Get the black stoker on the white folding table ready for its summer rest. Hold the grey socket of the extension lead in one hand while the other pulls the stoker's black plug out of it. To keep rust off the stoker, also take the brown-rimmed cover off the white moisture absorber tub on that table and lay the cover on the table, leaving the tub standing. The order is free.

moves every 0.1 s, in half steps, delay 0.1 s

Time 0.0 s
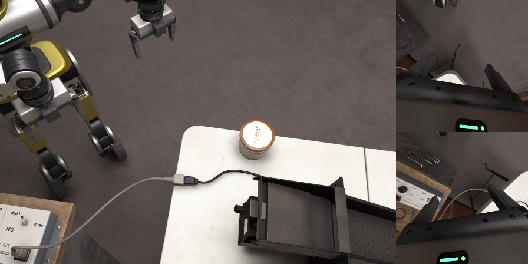C562 R421697356500600500580500560110e355658333 L475712432500600500580500560110e473667503

hold
R503500501502502499500 L504500500501504497500
R510500501505506497500 L511500498503508494500
R522500506510514494500 L524500493509518483500
R534500508517524493500 L538502490514530476500
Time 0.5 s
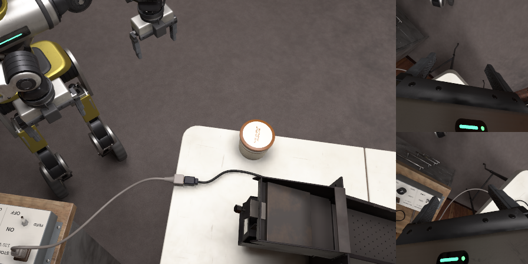C562 R423697356502600503582497558110e355659333 L477712432504600502582496557110e473666503

R547500510522532490500 L550502487518542467500
R558500513525538488500 L562502483521550460500
R562500515528540484500 L565500481522554458500
R561498514528540484500 L566498478521554456500
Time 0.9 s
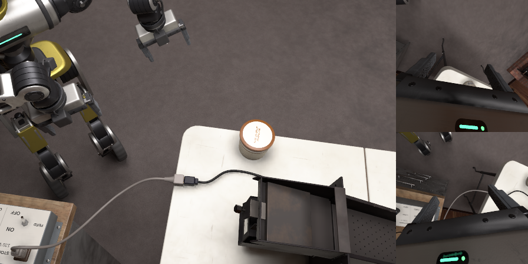C562 R434697359512598518592483534110e359661333 L488712429531594510591467525110e472654496

R563498513529542486500 L565498477523554455500
R564498512529542486500 L565498477522554455500
R564498512529540483500 L564496475521556456500
R564496512529540483500 L563496473521556456500
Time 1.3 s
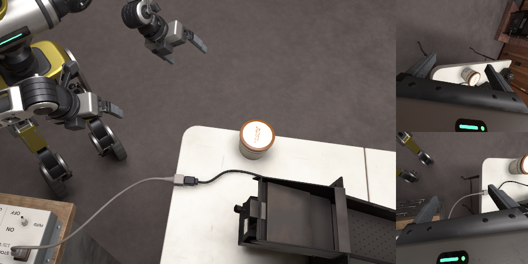C562 R447697361530590531595469499110e362666333 L502712423563577505577438482110e472649490

R563496510528542484500 L561496474522554455500
R562496508528542484500 L560496472522554455500
R562498508528540484500 L558496472523554455500
R564496507529540486500e506508503 L558494472521554456500
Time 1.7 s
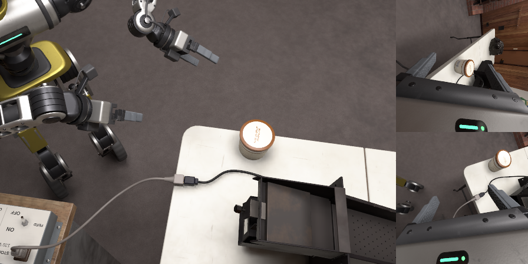C562 R461696363550578537585462464110e364670333 L515711417583553486539425446110e473650490

R564496507529542486500e509506504 L557494470522554458500
R564494507528542484500 L556496468521554456500
R561496506528540484500 L553496467521556456500
R562496504528542484500 L551498468523556455500
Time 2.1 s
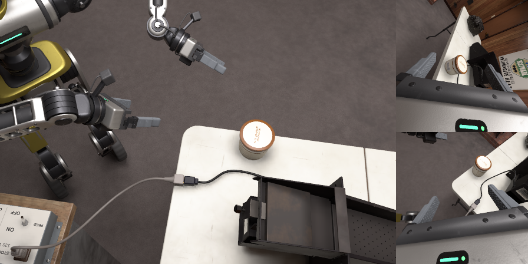C562 R474695365569564534565465432110e366672333 L527710411586530458488432428110e474655494

R562496504529542486500 L549498469522554455500
R562494504529542486500 L548500470522554458500
R554496501524536486500 L540502477519548464500
R538498501517526490500 L529504483515536473500
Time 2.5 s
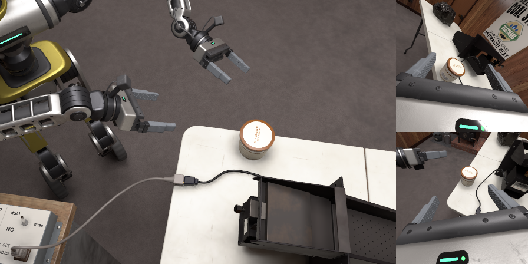C562 R488694365584550522538477410110e371672337 L538709404570514430441456433110e475664500

R528498500514520492500 L521502484510526478500
R525496499512520493500 L518500483509524479500
R522498499510518494500 L517502486509522483500
R516500500509512495500e509484516 L512502489507516489500
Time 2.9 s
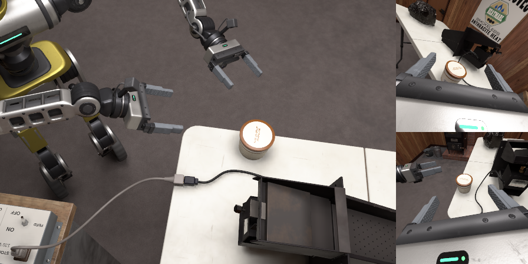C562 R494694366589543513522485404110e374668341 L542710400556509417422473444110e476678504

R508502498505508497500 L507502489505510493500
R506500499503506498500 L505500488502508492500
R507500500503506498500 L505500488502508492500
R507500500505506497500 L506500490503508494500
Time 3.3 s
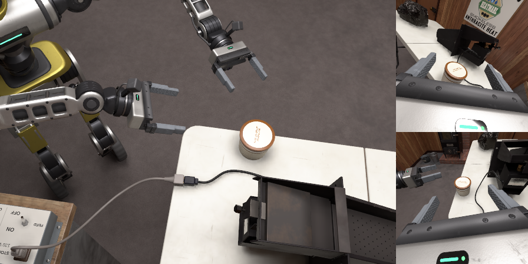C562 R496694365591540510516488402110e376666344 L544710398550509414416480450110e477687503

R506500499505506497500 L506500490503508494500
R507500500504506500500 L506502490503508494500
R509500499504506500500 L507502492503508494500
R509500499505506497500 L506502490503510494500
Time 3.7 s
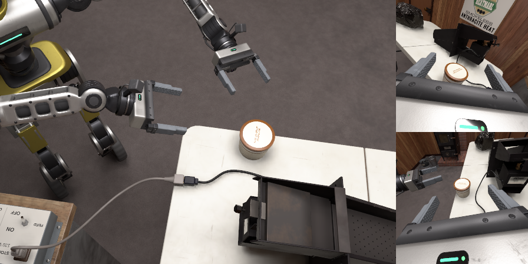C562 R498694366592539507511492401110e377666345 L545710396545509411412485454110e478692502

R506502499505508497500 L505502488505510493500
R506502499503506498500 L504504486504508495500e510502485
R504500500503506498500 L503504485504508495500e509496483
R506500499503506498500e500504500 L503502485503508494500e511490482
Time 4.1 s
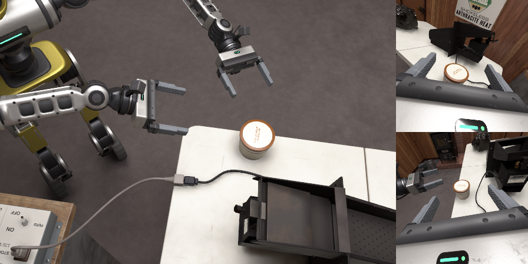C562 R499694365593537504506495400110e378667345 L546711393540509409409490460110e479694499

R504502500503506498500e505504504 L504502484503508494500e511492482
R506500499503506498500 L504502484503508494500e512492484
R504502500503506498500 L503500485505508493500e510492485
R506500499505506497500 L503502485505508493500e511492482
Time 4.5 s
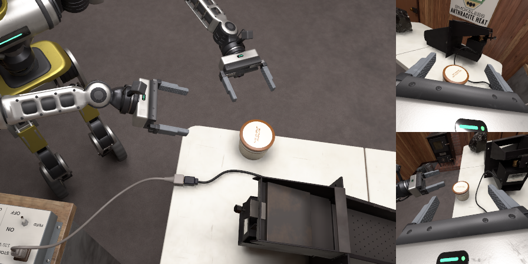C562 R500694365593536501502497400110e379668346 L547711390534510407406496465110e482692495

R503500498505506497500 L503502485503506494500e507494484
R503500498
L501500497
L500500500500500500500
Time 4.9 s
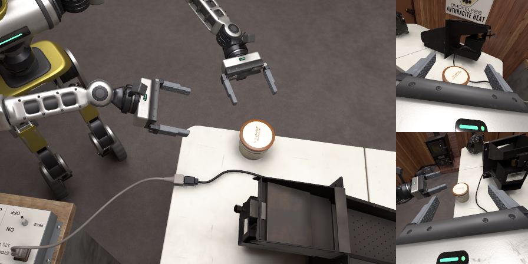C562 R501694365594534499498500400110e380670346 L547712387531511406405500469110e483691492

hold
R500502500
R500508500e500508500 L500508500e500508500
R500520500e500520500 L500520500e500520500
R500534500e500532500 L500534500e500534500
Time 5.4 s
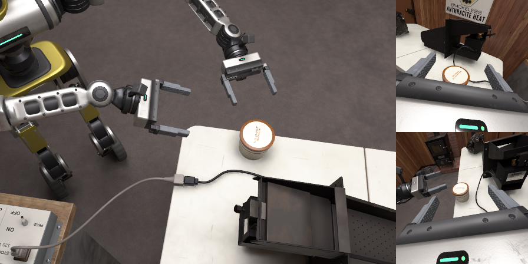C562 R501695365594534499498500400110e380670346 L547713387531511406405500469110e483691492

R500546500e500542500 L500546500e502540499
R500554500e501552497 L501556502e501546497
R500546500e501546497 L500546500e501542497
R500536500e500536500 L500536500e500536500
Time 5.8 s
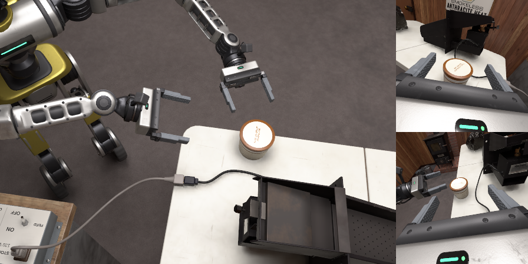C562 R501706365594534499498500400110e380679346 L548723387531511406405500468110e483700492

R500534500e500536500 L500534500e500536500
R500536500e500536500 L500536500e500536500
R500536500e500534500 L500536500e500534500
R500534500e500534500 L500534500e500536500
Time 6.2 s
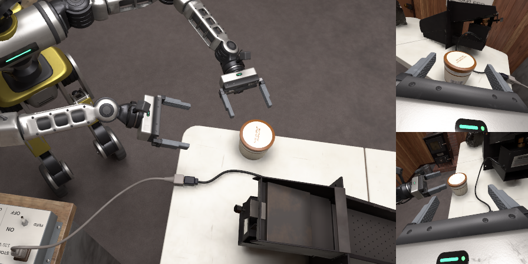C562 R501712365594534499498500400110e380687346 L548730387531511406405500468110e483708492

R500534500e500534500 L500534500e500536500
R500532500e500534500 L500534500e500534500
R500534500e500534500 L500534500e500534500
R500534500e500534500 L500534500e500534500
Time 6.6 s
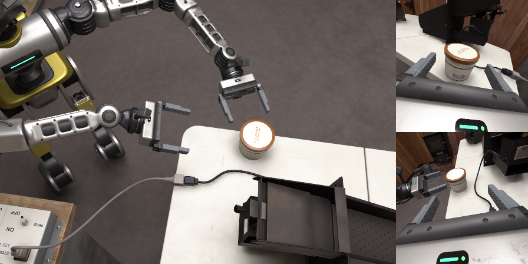C562 R501721365594534499498500400110e380695346 L547738387531511406405500469110e483715491

R500532500e500532500 L500532500e500532500
R500532500e500532500 L500530500e500532500
R500532500e498532501 L500530500e500532500
R500526500e499530503 L500528500e501534502
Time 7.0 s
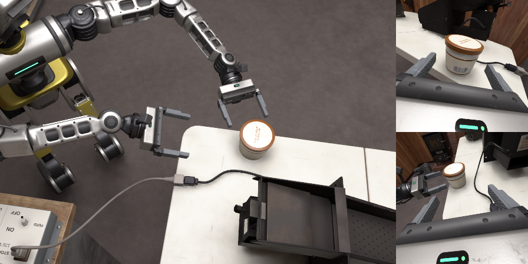C562 R501727365594534499498500400110e380702346 L547744387531511406405500469110e483722492

R500514500e499518503 L500516500e499524503
hold
hold
R500502500 L500500500
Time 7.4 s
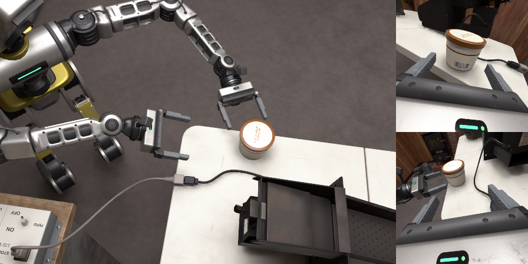C562 R501730365594534499498500400110e380706346 L548748387531511406405500469110e483727492

hold
hold
L501502495
L504502484
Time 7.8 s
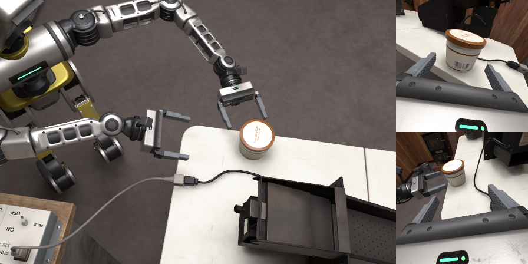C562 R501730365594534498498500400110e380706346 L548748387531511406405500468110e483727492

L510504465
L517508444500502500500e521498444
L520510438e522492434
L519506441e515494438
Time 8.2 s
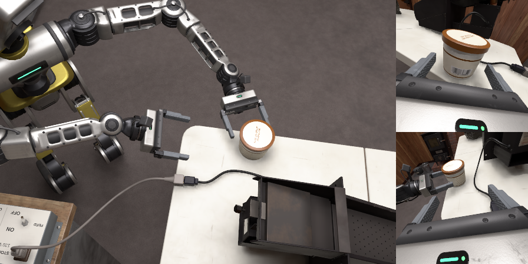C562 R501730365594534498498500400110e380706346 L550749378530511405405500470110e486727485

L513504458e511496455
L508504474e507498468
L505502488e504498484
hold
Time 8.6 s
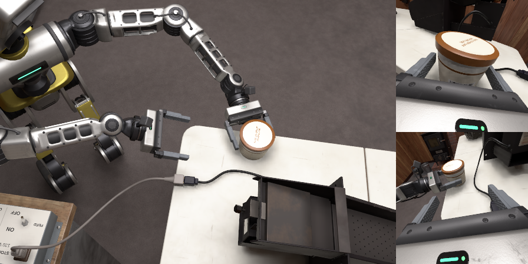C562 R501730365594534498498500400110e380706346 L553750370530511405405500470110e489726474

hold
L501500502500500500468
L500500500
hold
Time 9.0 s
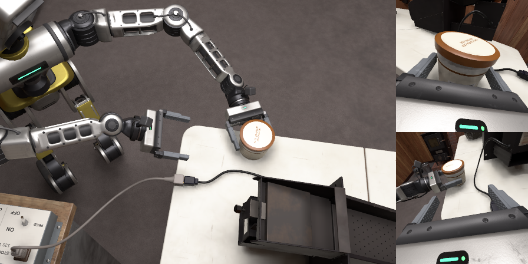C562 R501730365594534499498500400110e380706346 L553750370530511405405500470094e489726473

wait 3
L500498500
L497494499
L490490499
L482486497e499490514
L470486496e498490520
